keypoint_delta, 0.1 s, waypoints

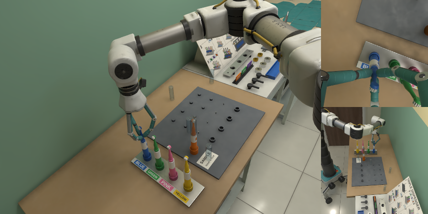R -137 613 535, 1 100 0, 63 0 -78, 6, tips 0 -10 197, 8 5 197, -7 4 197. Base. Camera 1610, -8 67 74, 99 11 0

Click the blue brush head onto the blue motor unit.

R500502499503499497497499506t500506498i491495497m509495497 B500499500
